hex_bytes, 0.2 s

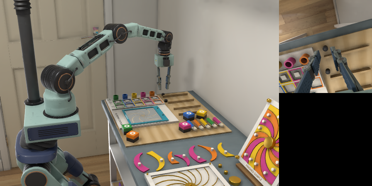R 135 677 1819, 0 100 0, 96 0 26, 32. Base. Camera 747, 0 37 93, 100 0 0

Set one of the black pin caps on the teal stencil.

8028008CE800800800C50800800800
